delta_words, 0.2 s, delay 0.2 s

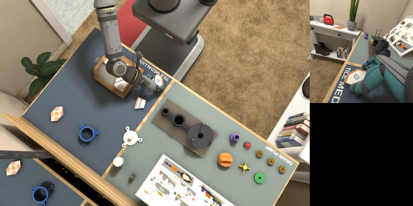R 11 1061 304, 41 85 34, 64 0 -77, 32, tips 12 8 104, 13 68 105, 6 36 57. Base. Camera 1075, 0 98 20, 100 0 0

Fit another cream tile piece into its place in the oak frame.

R left 3 up 16 near 4 cw 1 close 15t500512499i501489499m500500497 B500500500
